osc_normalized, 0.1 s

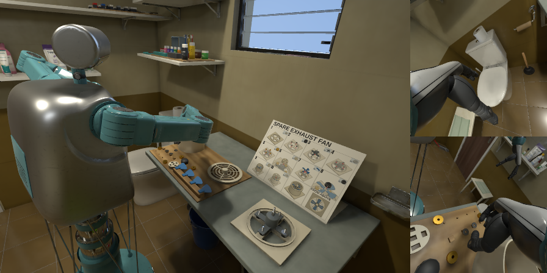R 481 46 90, -1 0 -100, -26 97 0, 16, tips 17 25 107, 17 69 107, 6 44 74. L 365 447 156, 0 0 -100, -91 -42 0, 96, tips 15 12 123, 21 -106 124, 4 -106 125. Base. Camera -194 -767 627, 69 59 -42, 66 -75 4

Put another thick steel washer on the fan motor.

[-0.001, 0.014, -0.056, 0.000, 0.000, 0.000, 0.66, 0.000, 0.000, 0.000, 0.000, 0.000, 0.000, 0.000, 0.000, 0.000, 0.000, 0.000, 0.000, 0.000, 0.000, 0.000, -1.00, 0.000, 0.000, 0.000, 0.000, 0.000, 0.000, 0.000, 0.000, 0.000, 0.000, 0.000, 0.000]
